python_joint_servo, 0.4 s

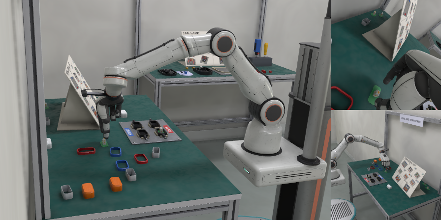R joints 4 34 80 -64 82 77, 699 -173 859, -2 0 -100, 1 -100 0, 24, tips 22 35 177, 22 99 179, 9 61 105, -14 57 94, -30 56 85. Torso joints 389. Base. Camera 966 1349 1459, -31 -90 -31, -95 31 4
arm.servo_j([0.064, 0.594, 1.393, -1.113, 1.439, 1.347])
arm.gripper.move(0.024)
arm.move_thumb(0.022, 0.035, 0.177)
arm.move_index(0.022, 0.099, 0.179)
arm.move_middle(0.009, 0.061, 0.105)
arm.move_ring(-0.014, 0.057, 0.094)
arm.move_little(-0.030, 0.056, 0.085)
torso.move(0.389)
base.move(0.000, 0.000, 0.000)

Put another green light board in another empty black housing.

arm.servo_j([0.066, 0.608, 1.414, -1.106, 1.401, 1.395])
arm.move_index(0.021, 0.098, 0.178)
arm.move_middle(0.009, 0.061, 0.106)
arm.move_ring(-0.014, 0.058, 0.093)
